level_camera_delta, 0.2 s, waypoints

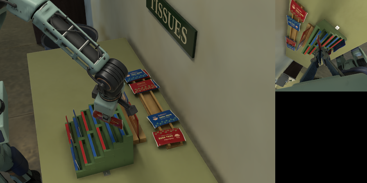R -104 729 810, -12 89 43, -36 37 -86, 2. Base. Camera 971, 0 61 79, 100 1 0

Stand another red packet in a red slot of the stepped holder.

R486501502487514504501 B500500500
